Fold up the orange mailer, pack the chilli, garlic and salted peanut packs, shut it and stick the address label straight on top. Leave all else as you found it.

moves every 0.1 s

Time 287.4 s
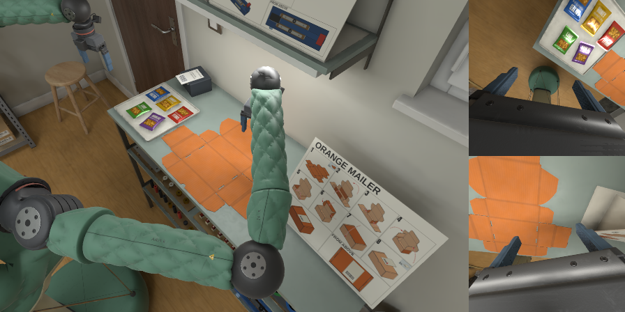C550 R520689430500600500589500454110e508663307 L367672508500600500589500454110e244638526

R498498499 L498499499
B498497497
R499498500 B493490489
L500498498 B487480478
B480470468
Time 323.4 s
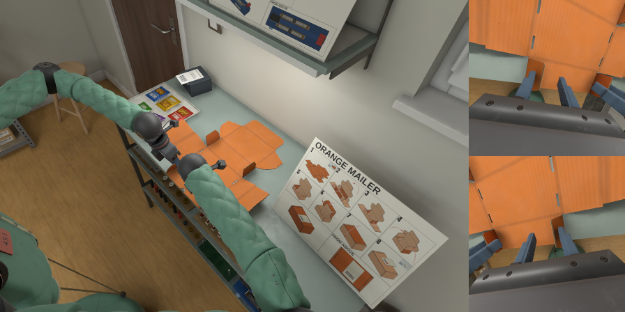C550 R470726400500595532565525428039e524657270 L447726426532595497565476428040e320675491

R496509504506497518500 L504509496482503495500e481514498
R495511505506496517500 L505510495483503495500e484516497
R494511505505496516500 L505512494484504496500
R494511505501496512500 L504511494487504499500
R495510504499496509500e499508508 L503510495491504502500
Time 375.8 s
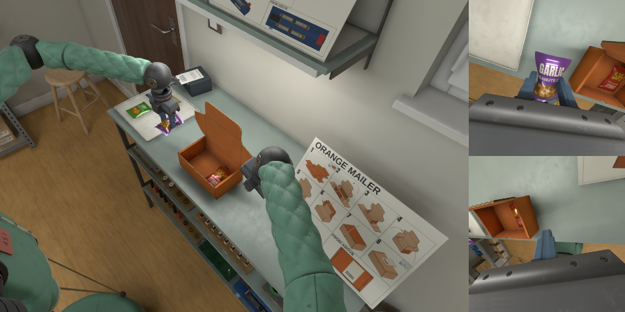C550 R509704387475593528563538432000e522624248 L437707461499600501577501436040e316650495

L538498458499506499500e556503494
L540501463499505499500e554505492
L543503466500506500500e558507489
L544508469500506500500e556508487
L541515473500506499500e552511485
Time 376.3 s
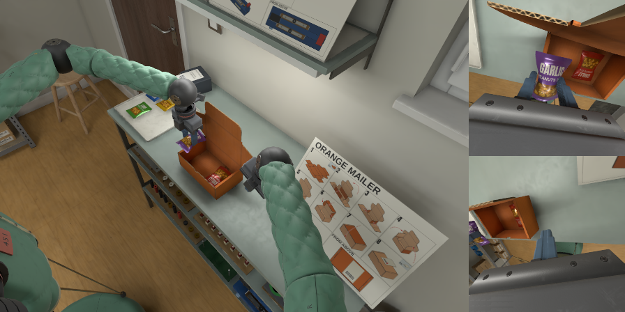C550 R509705387475593529563538432000e522624248 L460709440499600500569501428040e344652490

L530529482e537519487
L519544490e525526489
L507548498
L500545501
L498532501
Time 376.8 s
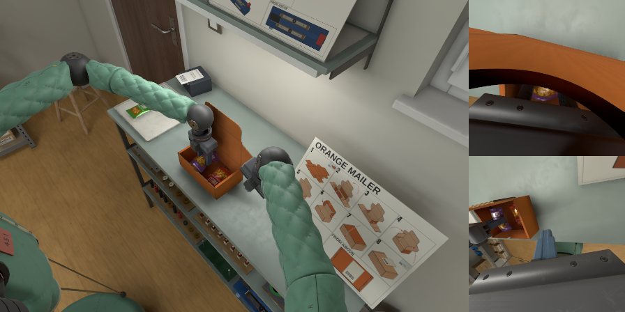C550 R509704387475593529563538432000e522624248 L470730435500600500567500426040e354663486

L499518500500500500530
L499507499
hold
hold
L499495501
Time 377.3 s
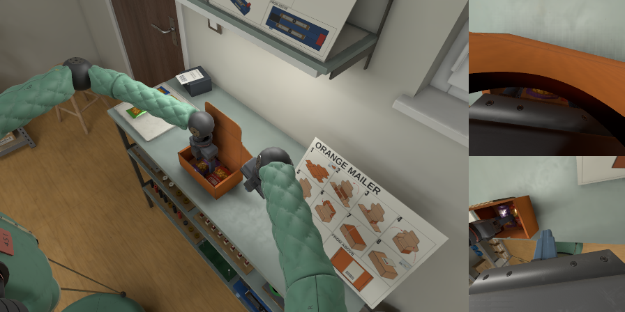C550 R509704387475593529563538432000e522624247 L470736435499600500567500426070e354666485

L499476501e505489500
L498456500e504479502
L494445499e501477503
L488449500e496479504
L474455510
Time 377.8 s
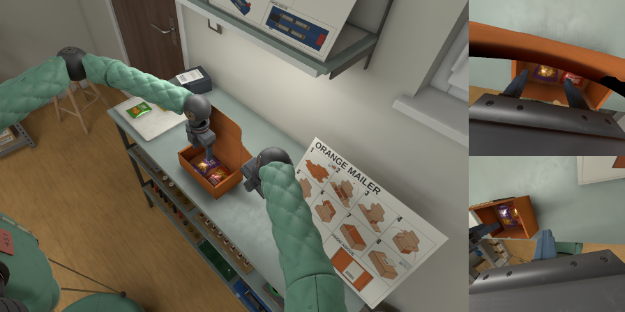C550 R509704387475593529563538432000e522624247 L468715435500600500567500426070e352655487

L462468520500500500500
L459483532
L463495539
L465501543500499500500e461500507
L467502543500499500496e461498506
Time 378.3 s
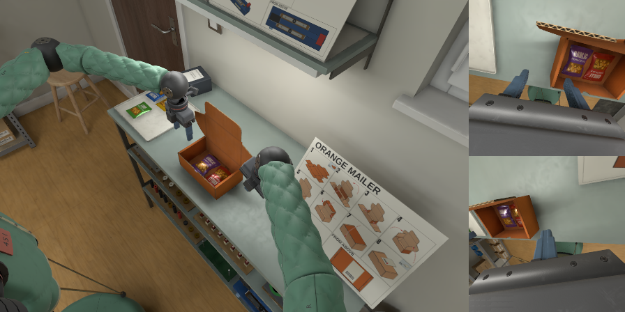C550 R509704387475593529563538432000e522624248 L449707453500600500567500426070e329651493

L467502545500499500500e463499504
L467502545
L468502546500499500500
L469504546500498500500
L471505548e474502499
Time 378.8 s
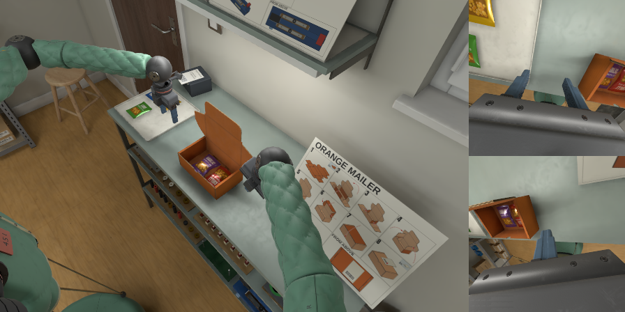C550 R509704387475593529563538432000e522624247 L433709477500600500569500427066e307651495

Re502503508 L473505547e478499500
L474505548501499500500
L476507547
L478506548
L478508548500499500500
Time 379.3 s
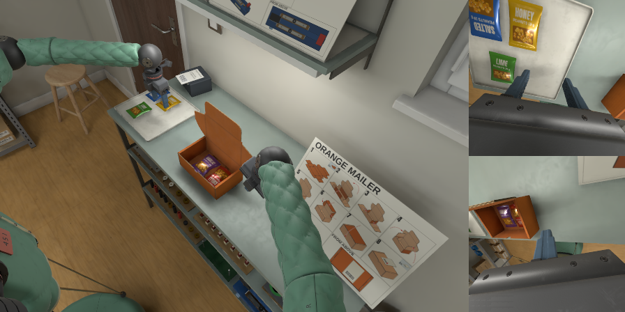C550 R509704387475593529563538432000e522625247 L420713504500600500570500428066e293651494

L479508549e495503499
L480509550501499500500e500501500
L482509549501499500500e503504500
L483509549e508507501
L484510550501499500500e510506501
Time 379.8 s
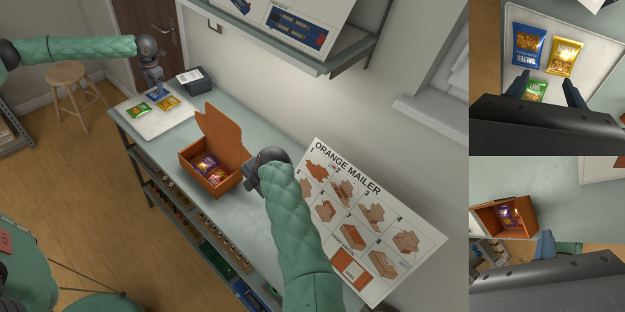C550 R509704387476593528563538432000e522624248 L410719531500600500571500429066e288652494

L487509546501499500500e515505502
L492505528
hold
hold
L500497498
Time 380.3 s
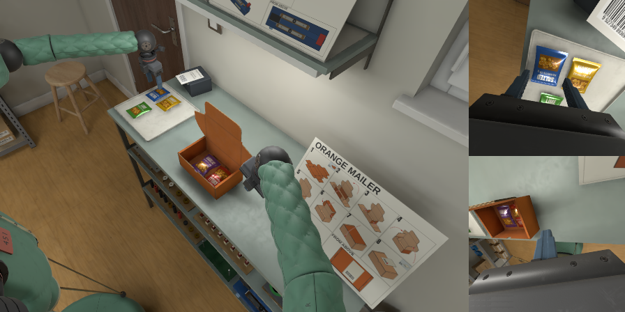C550 R509704387475593528563538432000e522625247 L406722544500600500571500430066e290653494

L500501498
L501519498
L502535498500501500500
L501533498
L500520498
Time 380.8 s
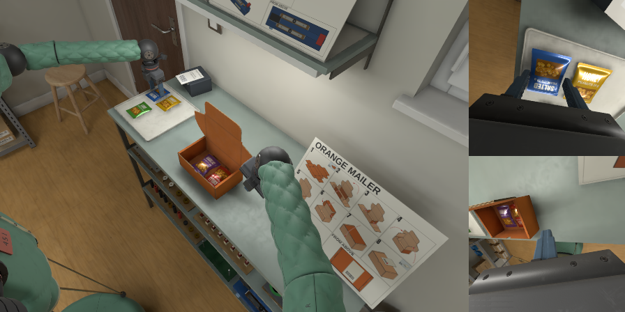C550 R509704387475593528563538432000e522625248 L407734544500600500571500429066e291657494

L500506498
hold
hold
L500498498500500500490
L500499499500500500490
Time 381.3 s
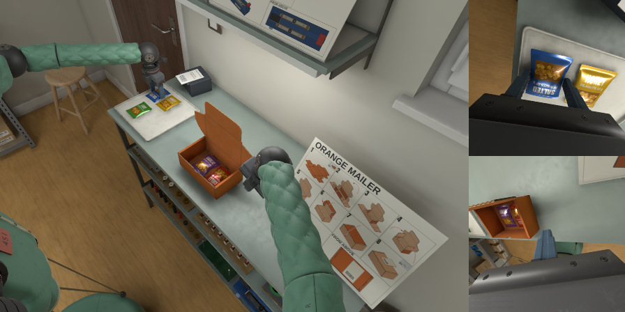C550 R509704387476593528563538432000e522625247 L407736544500600500571500429066e291658493

L500499499500500500490
L500498499500500500490
L500497498500500500490
L500498498500500500490
L500498499
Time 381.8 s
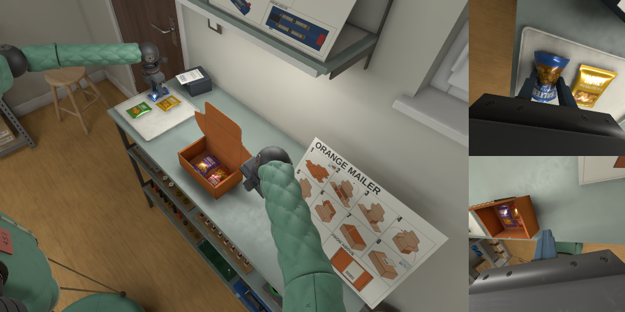C550 R509704387475593528563538432000e522625247 L407736544500600500571500429039e291658493

hold
L500492499
L499483499e509495502
L501470496e507489502
L504457491e506486502
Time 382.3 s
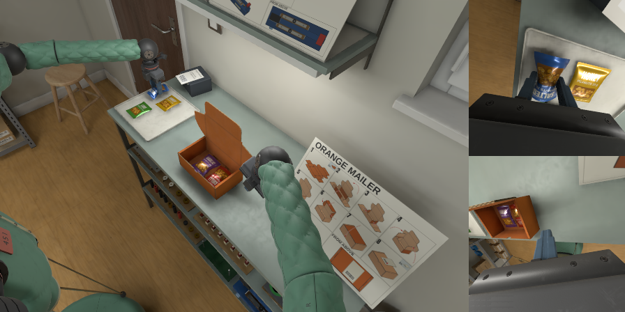C550 R509704388475593528563538432000e522624247 L407730543500600500571500429039e291655494

L505460490
L503478494
hold
hold
hold
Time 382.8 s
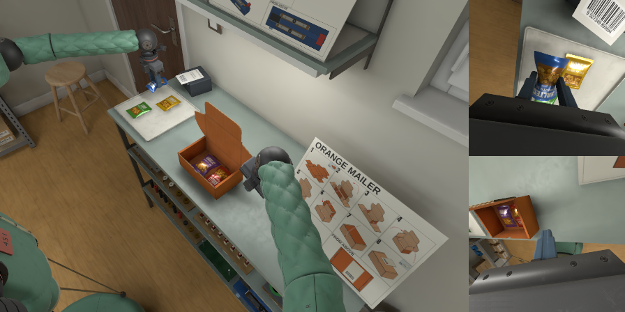C550 R509704387475593528563538432000e522625247 L409720541500600500571500429039e291652494

hold
hold
hold
L501496496
L507484483
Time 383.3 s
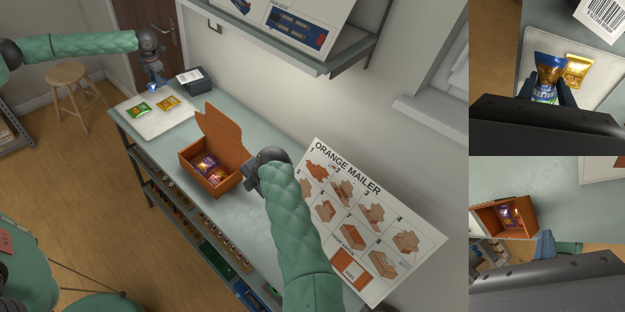C550 R509704387476593528563538432000e522625247 L409719541500600500571500429039e290652494

L513473468
L517475457
L519483452500501500500
L519490451e516498502
L519492450500501500500
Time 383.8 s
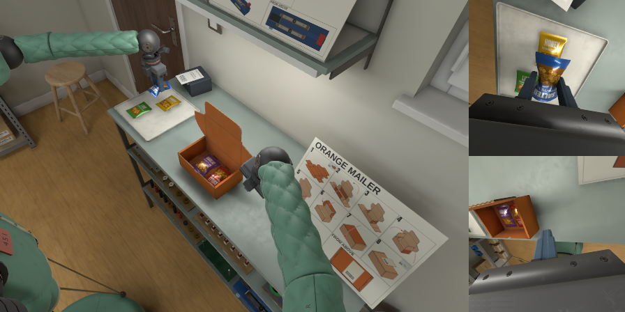C550 R509704387475593528563538432000e522625247 L417710519500600500570500429039e292649494

L518493449
L517495447
L516495448499501500500e523501502
L516495449
L518495448500501500500
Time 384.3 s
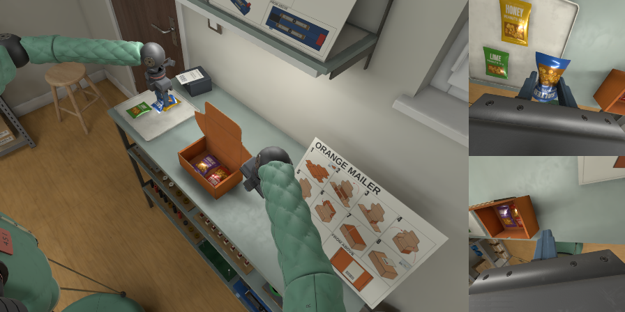C550 R509704387475593528563538432000e522625247 L426708492500600500569500428039e299649495

L518496449
L519496451e531501501
L520497451
L522497452499501500500
L524498452
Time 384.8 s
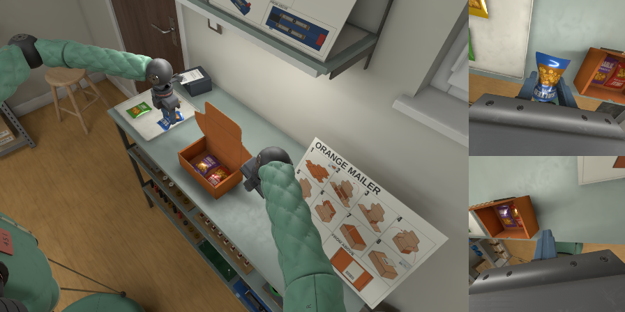C550 R509704387475593528563538432000e522625247 L437707466500600500569501427039e314650495

L527498454500501500500
L530498455e547504495
L533499459e549502493
L536500462e553502490
L538502466500501500500
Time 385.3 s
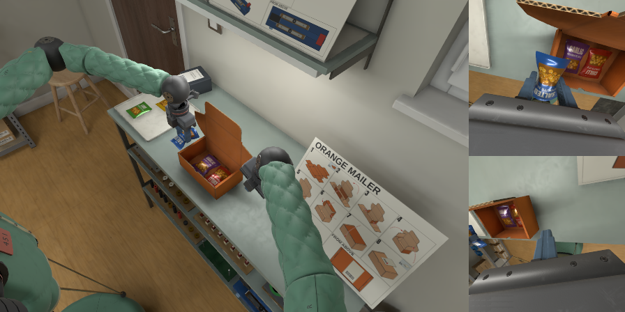C550 R509705387475593529563538432000e522624248 L454707443499600501568501427039e338650492

R498496500 L541503469
R499489501499500499500 L541509472
R500480502498500498500 L539516476500501499500e548511482
R501476503498500498500 L528529484
R501475504498500498500 L516540492
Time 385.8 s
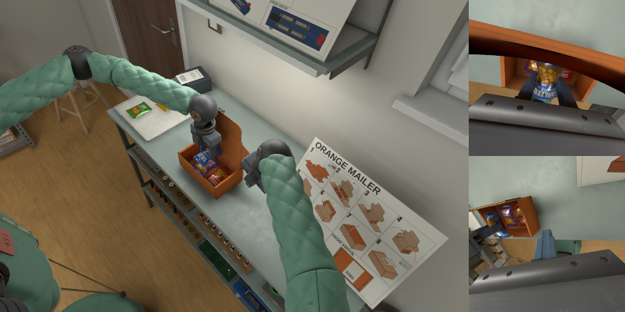C550 R510698388477594527563535431000e522621249 L475715429499600501567501426039e361655484

R500477504498500498500 L506540498
R500477505498500498500e500489513 L501531500
R501476504498500498500e500489514 L499521501
R501475505498500498500e500489515 L498515500500500499531
R501477505498500498500 L499507499
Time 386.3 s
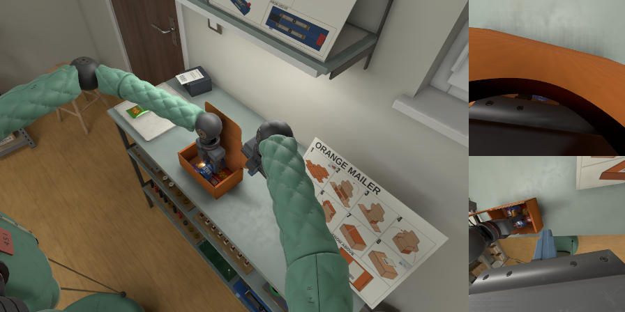C550 R511686390480595523564530430000e521615251 L477731428500600501567501426039e363663482

R501477506497500498500 L498498499
R501477506497500498500 L498477500
R501477508497501498500 L498457501e505480501
R500478509497501497500 L495452500
R498480511497500497500e499489523 L489461500499501500500
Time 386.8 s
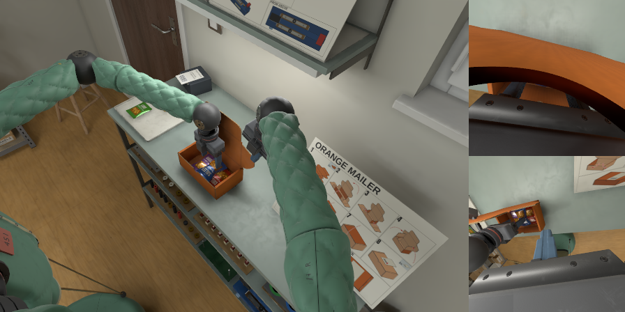C550 R513675394484597518565524428000e520608257 L476718428500600501567500426070e362656483

R495482514498500498500e499490525 L481476505499508499500
R494484515498500498500e498489526 L475486512499515497500
R492485517498500498500e498491528 L472491515499518495500
R491485518498500498500 L473490516499518495500
R491488517498500498500 L475490516499519496500
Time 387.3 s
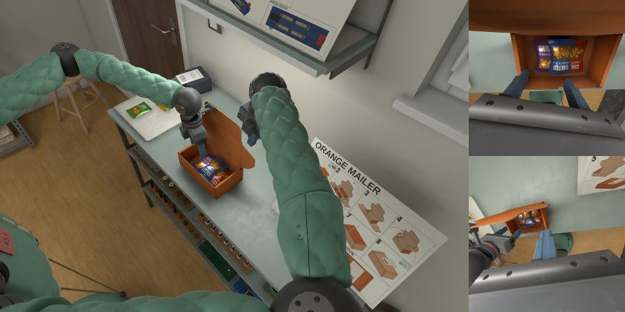C550 R510667403487598514566519427000e519601268 L464710434506600498546496411070e346653489

R491490517498500498500 L477489516499519496500
R491491518 L478488517499518495500
R489492518498500498500 L479488518499518495500e470497506
R488495518498500498500 L479487519499519496500
R488496519498500498500e495494533 L479485521500519496500
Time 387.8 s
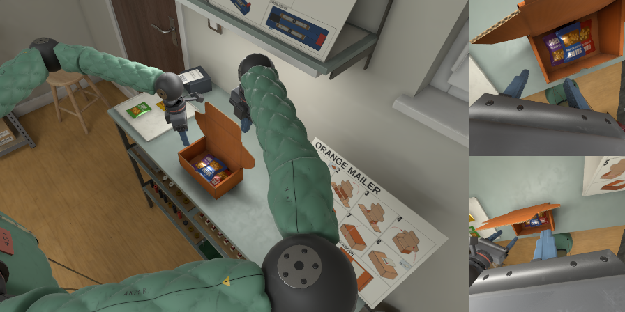C550 R505663412491599511566514426000e517597280 L453704444513599493512491401070e328651494

R489498519498500498500 L479484524499519495500
R488498519498500498500 L480482526499518495500
R488499519498500498500 L483482526499518496500
R488499518498500498500 L487482522499519496460
R489499517498500498500 L493485516499519496500
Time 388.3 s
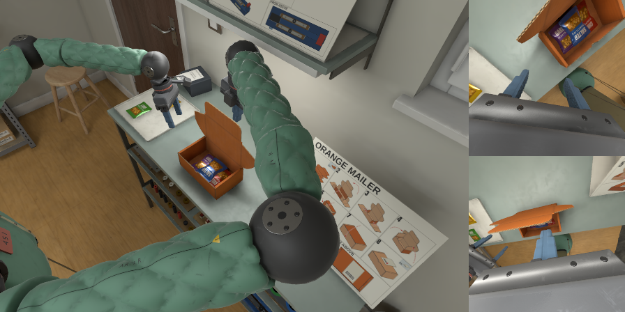C550 R499663423494600506566509426000e514594293 L444696457518597486477490403070e312650495

R489500517498500498500e491497533 L500486512500519495500
R488500516498500498500e491498532 L508487510500518495500
R488499516498500498500e492501531 L514488510499518496500
R487500517498500498500e491502533 L521489512499519496500
R487501516498500498500 L526490514500519495500
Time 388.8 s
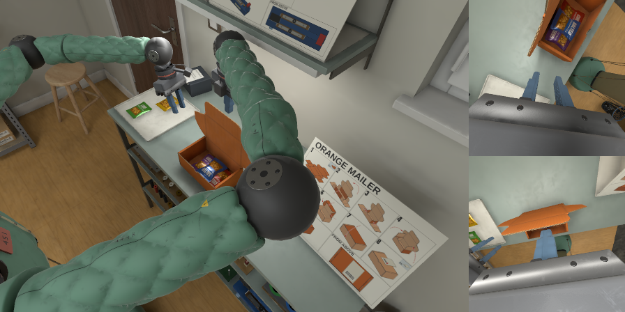C550 R493664433498600502567503426000e510591307 L449690465519595477444492418030e314650495

R488501516499500498500 L531491513500518495500e534502498
R488501515499500498500 L533492511500517495500e537501497
R492500508 L523494505500511497500
R497498501
hold
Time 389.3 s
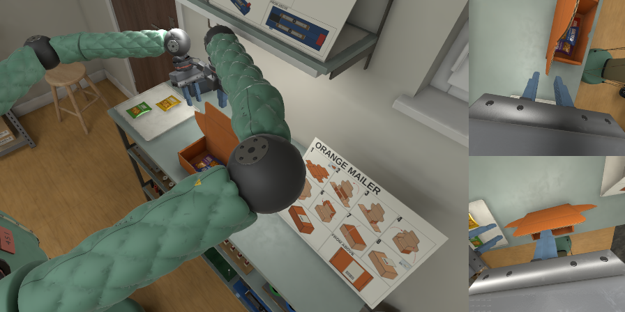C550 R489665440500600500567500426000e507591315 L462687470519594472425495434030e325650494

hold
hold
hold
R501499499 L501500500
R501499498
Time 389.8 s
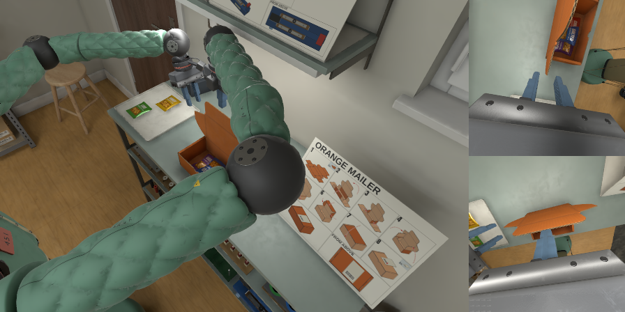C550 R489665440500600500567500426000e507591315 L461687470519594472426495433030e325650494

R501498497
R500498497 L500498498
hold
hold
R498510497
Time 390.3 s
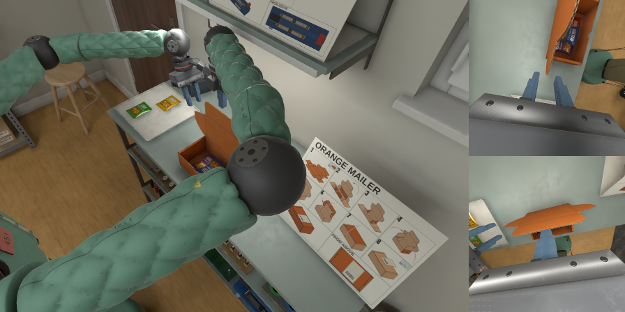C550 R489665440500600500567500426000e507591314 L462687470519594472426495433030e325650494

R496520495e503512509
R497518495
R498509496
R496504494
R493503492
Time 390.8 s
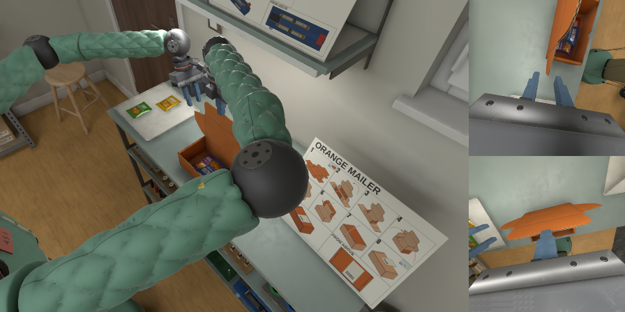C550 R487671438500600500567500426000e508593314 L462687470519594472426495433030e325649494

R488505487
R483507483
R479513479e503504497
R478519478e503506498
R480526479e504511501 L500499499
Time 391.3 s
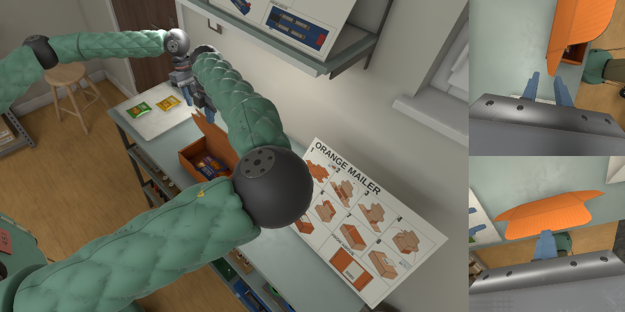C550 R478674429501600501567500426000e509591309 L461687470519594472426496433030e325649494

R484530483e505515503
R487531487e505516505
R490529490e504517508
R492525491e503516509
R495520493e503514507
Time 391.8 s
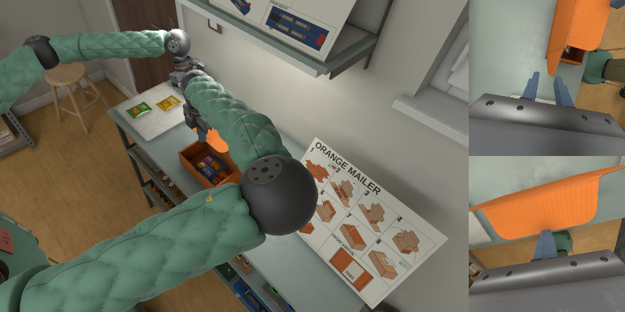C550 R471689424500600500567500426000e511596309 L462688470519594472426495433030e325650494

R497518495
R498517497
R500515499
R500511497
R495491487
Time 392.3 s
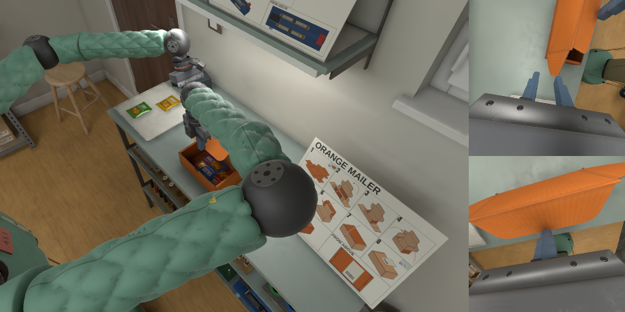C550 R470698423500600500567500426000e512600310 L462688470519594472426495433030e325649494

R492470477500499500500e501487483
R502454478500492500500e501484478
R517452485500485500500e503492478
R527463487503483502500e508503471
R532477485507483503500e513514464
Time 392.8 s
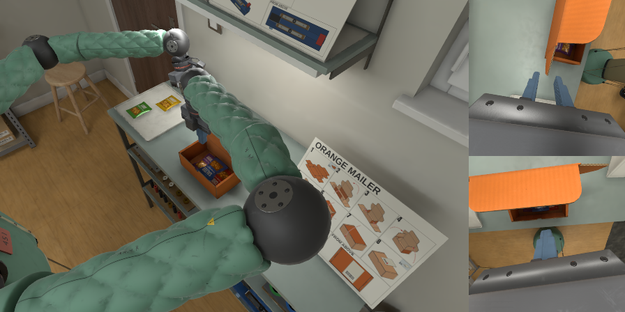C550 R475679414499600502579502438000e514594295 L461687470520594472426496433030e325650494

R534485484509484504500e514520461
R532490484508484504530e512522466
R532494486508484504500e512526468
R531497488509484504500e510526473
R533501490509484504500
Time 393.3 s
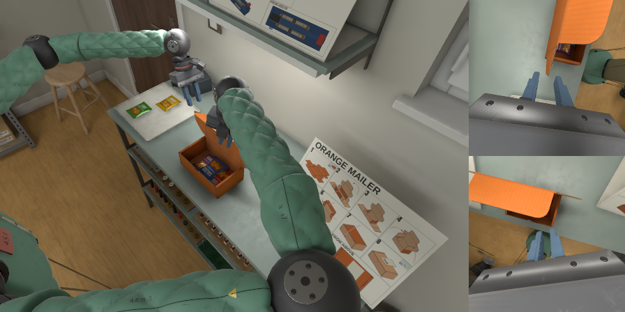C550 R493674407489598516593516467025e520604273 L462687470519594472426496433030e325649494

R533505491508484504500
R534510493508484504500
R533512495509482503500
R520508497510469497500e505524498
R506502499512456490500e503516504
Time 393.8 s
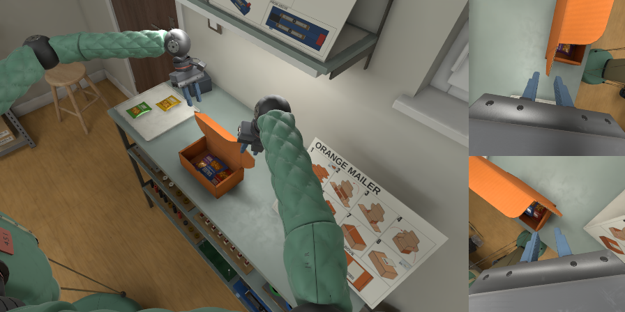C550 R509679403477594525597522507030e523618263 L462688470519594472426495433030e325649494

R498498500513449486500e503515507
R499500501512452487500
R511513509507470493500e503516518
R521526515e503517526
R516521512499498500500e502512523 Le508506499
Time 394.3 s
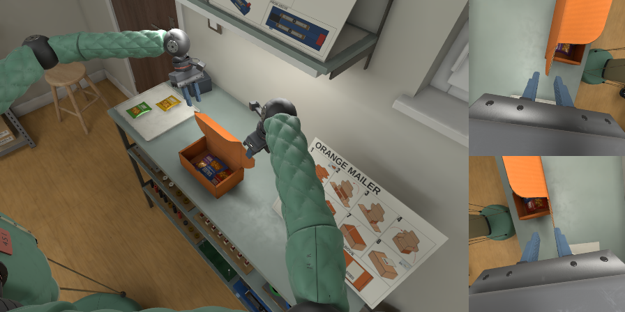C550 R514685407476594525574502567030e524625266 L462687470519594472426495433030e325649494

hold
hold
hold
hold
hold
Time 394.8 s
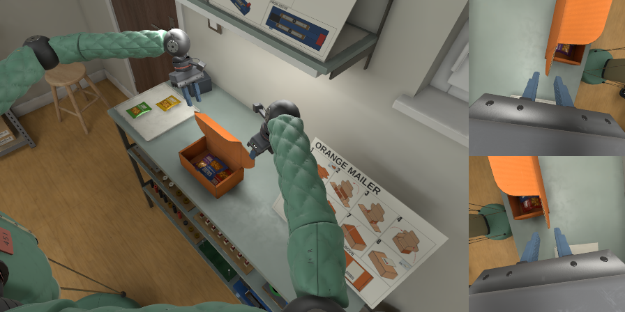C550 R515687408476594524574502567030e524625268 L461687469519594472426496433030e325650494

R499500501
R498499501
hold
hold
hold
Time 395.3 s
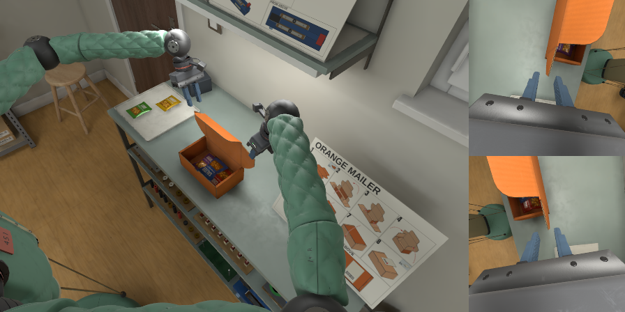C550 R515687408476594524574502567030e524625268 L462688470519594472426495433030e325650494

hold
R496514504501500500500 L500512494501500499500
R493528508 L501526489502499497500
R492529508e501514518 L502528489
R494519505 L503519493
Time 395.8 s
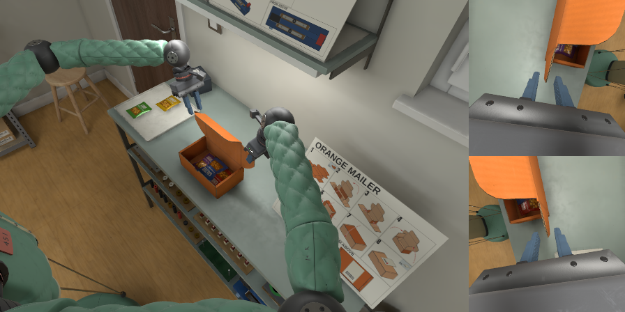C550 R513696411476594524574502567030e525629271 L462696467522594474426498432030e324654494

R496509502 L501510496
hold
L499498498
R499498499500499500470 L499498499500500500470
hold
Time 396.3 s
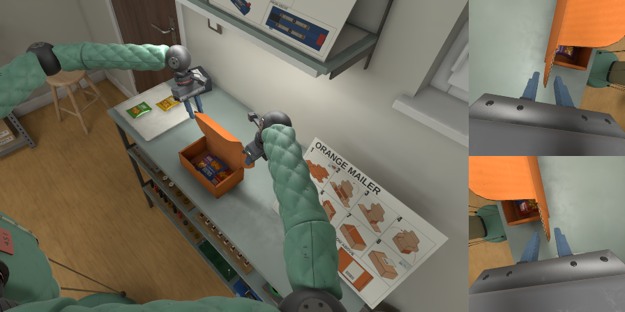C550 R512699411476594524574502567030e525630272 L463699465522594474426498432030e325656494

R499499500500500500500
L500499499
R498499499500501500500 L499499498500499500500
R496498497500508500500 L497499496500492500500e501499500
R493498495500515500500 L495499494500485500500
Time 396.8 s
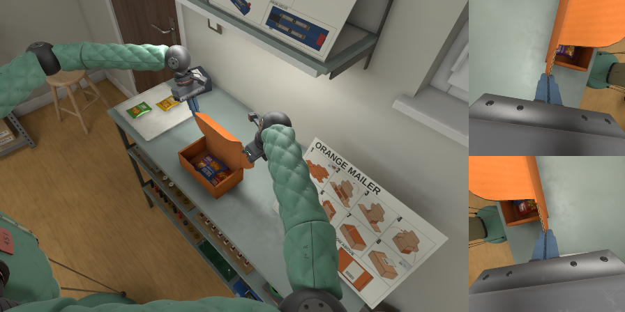C550 R512699411477594525577502564002e525630271 L463699465523594475430499429002e324655494

R492498495500519500500 L494499492500481500500
R492499495500520500500 L494499491500480501500
R491499496500520500500e499493501 L495499491500480501500
R491498496499519500500e499492504 L496499491500481500500
R491498497499519500500 L496499491500481500500
